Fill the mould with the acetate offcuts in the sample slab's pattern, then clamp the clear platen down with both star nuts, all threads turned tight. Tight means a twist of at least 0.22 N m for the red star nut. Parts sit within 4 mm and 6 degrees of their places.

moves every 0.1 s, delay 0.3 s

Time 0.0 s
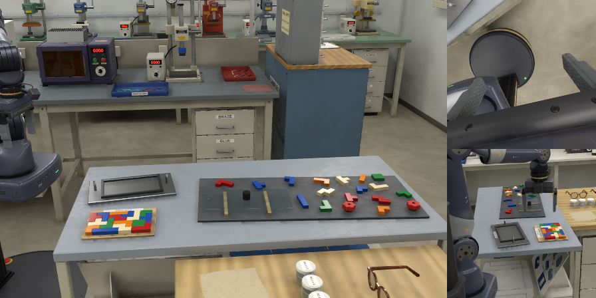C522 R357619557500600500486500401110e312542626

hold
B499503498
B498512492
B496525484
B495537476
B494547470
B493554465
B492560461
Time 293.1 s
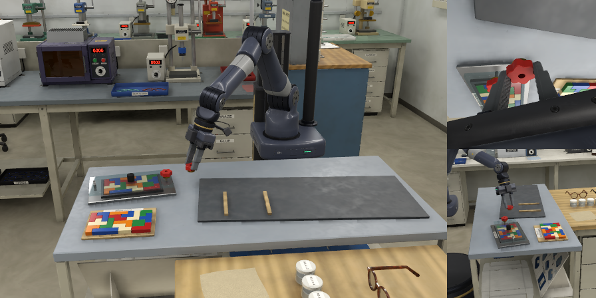C522 R475657594469593481552500414034e531566671

hold
B500497500
B500489500
B500478500
B499466500
B499456499
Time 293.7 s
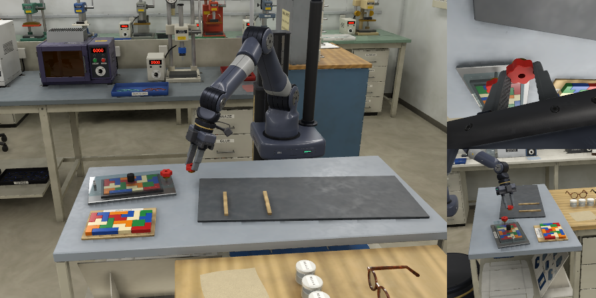C522 R475657594469593481552500415034e531566671

B499448499
B499442500
B499437500
B499435499
B499436499
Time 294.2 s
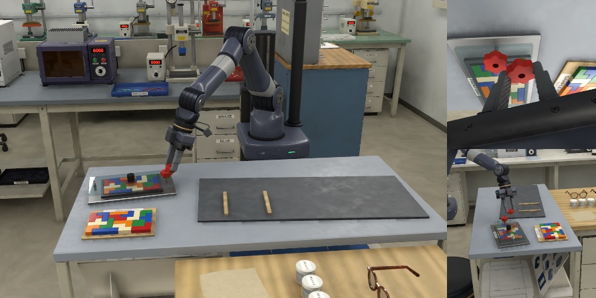C522 R452657591469593481552500414034e505566669

B499438499
B499443500
B499450500
B499458500
B499467499
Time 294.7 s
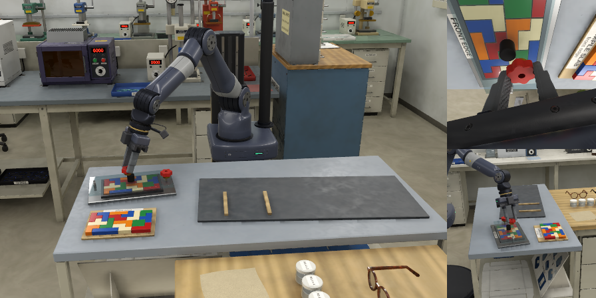C522 R417657588469593481551500414034e470566665

B500479499
B500491500
hold
hold
hold
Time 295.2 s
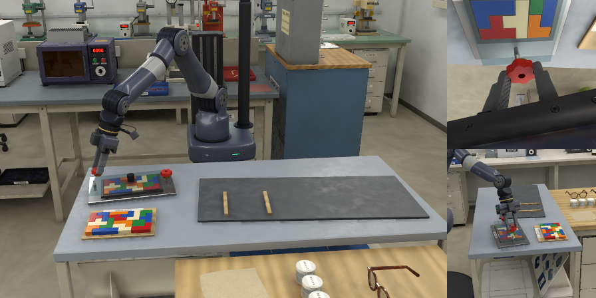C522 R398657586469593481551500414034e455566664

hold
hold
R500499501
hold
hold
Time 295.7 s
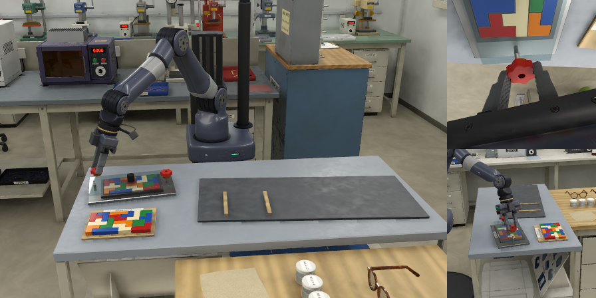C522 R399657586469593481551500414034e455566664

R504501502
R507502503
R511504504
R512505504
R512505504
R509503503
R505501502
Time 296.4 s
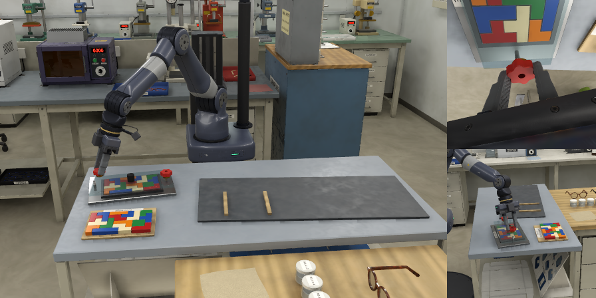C522 R402659588469593481551500414034e457565664

hold
hold
R497500501
R494500500
R490500498
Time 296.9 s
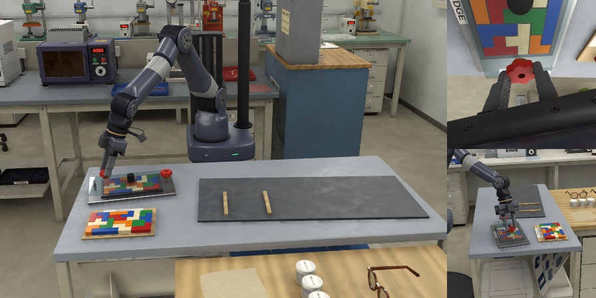C522 R405660588469593481551500414034e458564665

R487499497
R486499498
R487499498
R489500498
R492499499
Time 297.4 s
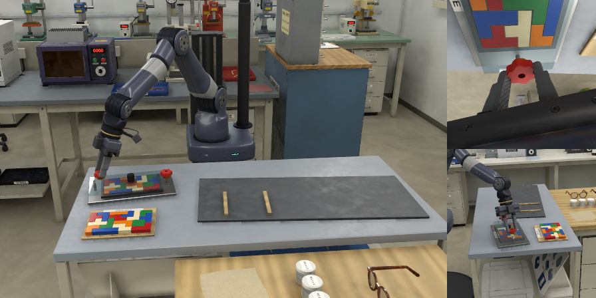C522 R400660587469593481551500414034e455567663

R497499500
hold
hold
R500500501500500499500
R500502500
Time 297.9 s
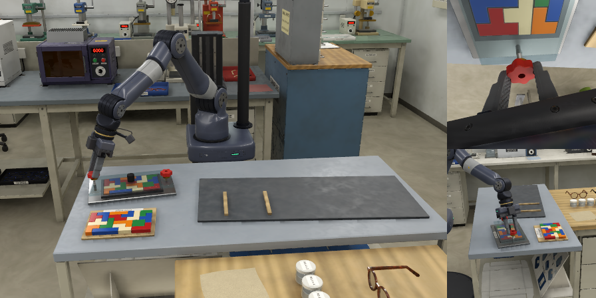C522 R396661586469593481551500414034e453568662

R500503500
R501504501
R501503501
R500503501
R500503501
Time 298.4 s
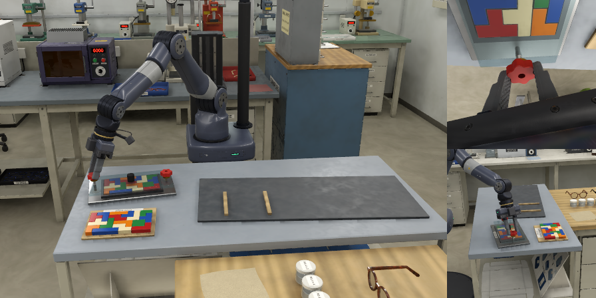C522 R396662586470593481551500414034e452569662

R500503501
R500503500
R500503500
hold
R501502500
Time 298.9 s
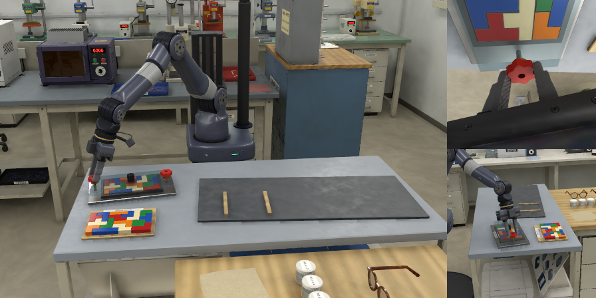C522 R396664586470593481551500414034e452570661

hold
hold
R500499500
hold
hold
hold
R500499501
hold
hold
hold
R500499501500500500511
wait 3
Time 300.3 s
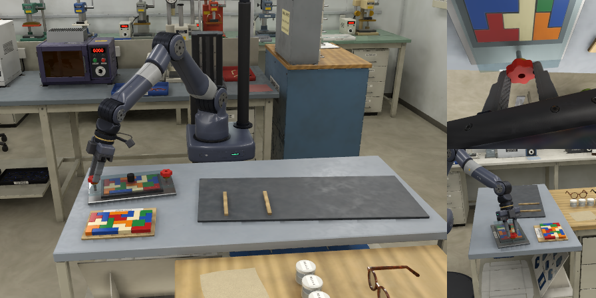C522 R396664586469593481551500414038e452570661

R501500500500500499500
R501501500502500497500
R501502501504500493500
R501501501506500490500
R501499501507500488500
R501499501507500487500
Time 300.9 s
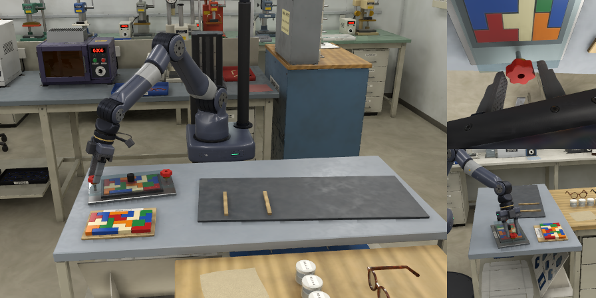C522 R396665586473595484551500414045e450572660

R501499501507500487500
R501499502506500489500
R501499502504500492484
R501499501502500496500
hold
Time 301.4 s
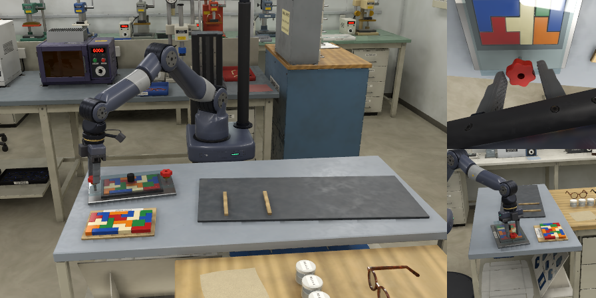C522 R396665586495600497551500414045e443582655

hold
R501499501500503500500
R501500501500516500494
R501500501500531500500
R501500501500545500500
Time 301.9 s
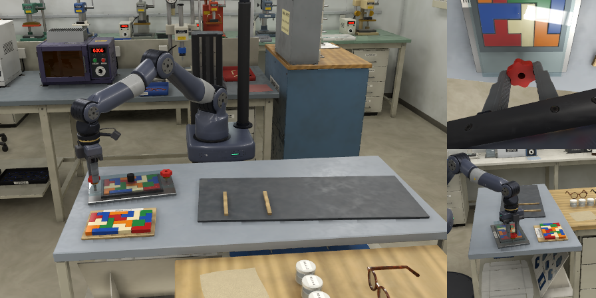C522 R397665587500600500551500414034e442584654

R501500501500554499500
R501500501500558499500
R501500501500559500500
R501500501500559499500
R501500501500558499500
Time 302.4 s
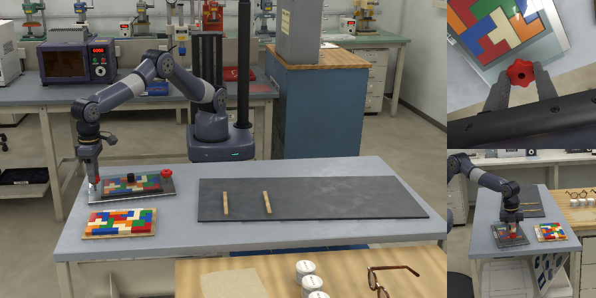C522 R397665586500600499479499402034e442584654

R501500501501559499500
R501500501501559499500
R501500501500558499500
R501500501500559499500
R501500501500559499500
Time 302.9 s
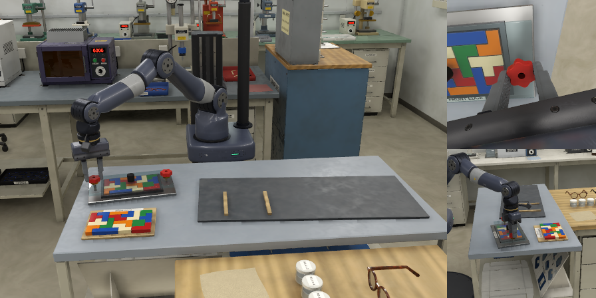C522 R397665586500600499403500476034e442584654

R501500501500559499500
R501500501500559499500
R501500501500559499500
R501500501500559499500
R501500501500559499500
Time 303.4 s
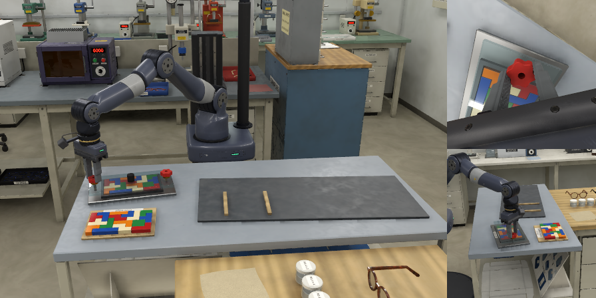C522 R396665586499600500434500576034e442584654

R501500501500558499500
R501500501500559499500
R501500501500559499500
R501500501500559499500
R501500501500558499500
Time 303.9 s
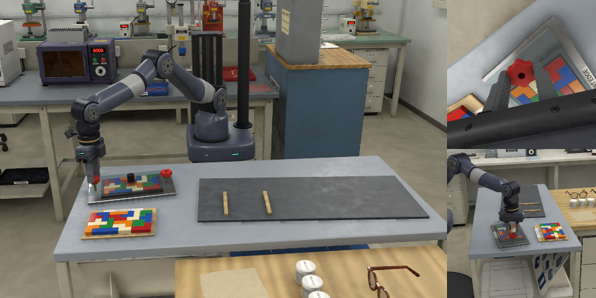C522 R396665587500600500538500592034e442584654

R501500501500556500500
R501500501500548500500
R501500501500536499500
R501500501500520500500
hold
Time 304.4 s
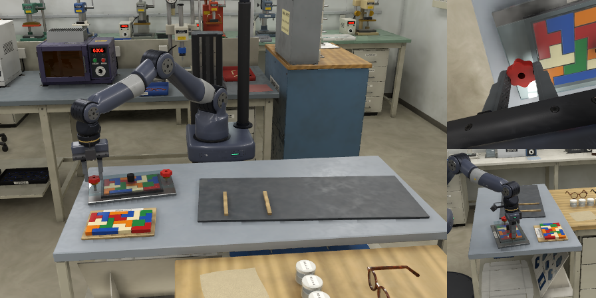C522 R397665587500600500599500510034e442584654

hold
R501500501500499500511
hold
hold
R500498500499500500500
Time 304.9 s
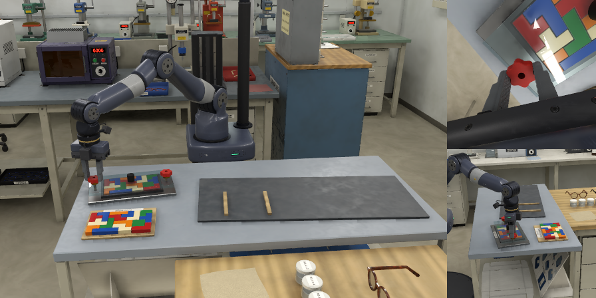C522 R397665587500600500599500485034e442584654

hold
R500499501500491500500
R500499501500477500500
R500499501500463500500
R500499501500451500500
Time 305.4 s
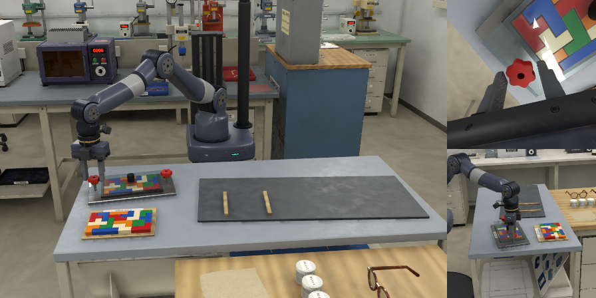C522 R397665586500600499599500487045e442584654

R501499501500445500500
R501499501500444500500
R501499501499444500500
R500499500499443499500
R500499501500443500500
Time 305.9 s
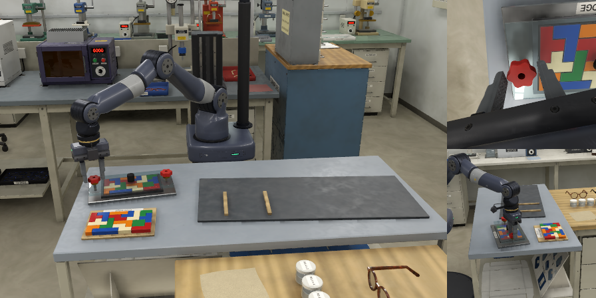C522 R397665587500600500577500564045e442584654

R500500501500443500500
R501499501500443500500
R500499501500444500500
R501499501500443500500
R501499501500443500500
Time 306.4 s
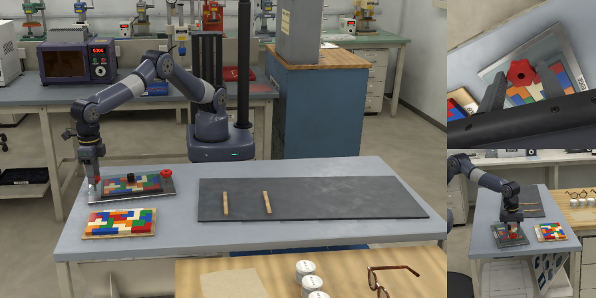C522 R397665587500600500481500598045e442585654

R500499500499443500500
R500499500499443500500
R500499501500444500500
R501499501500443500500
R501500501500443500500
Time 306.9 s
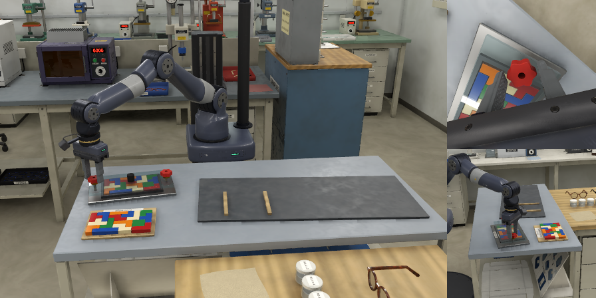C522 R397665586500600500408500540045e442584654

R500499501500443500500
R500499501500443500500
R501499501499443500500
R501499500499444500500
R500499501500443500500
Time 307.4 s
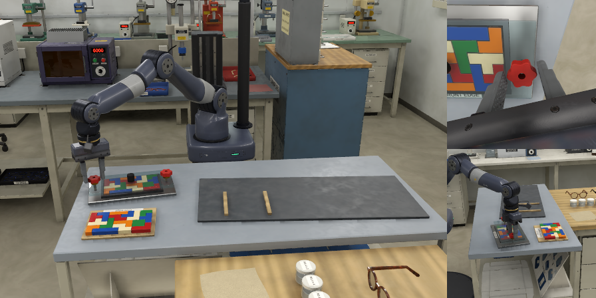C522 R396665587500600500428500430045e442585654

R500500501500448500500
R500499501499458500484
R501499501500473500500
R501499501500489500500
hold
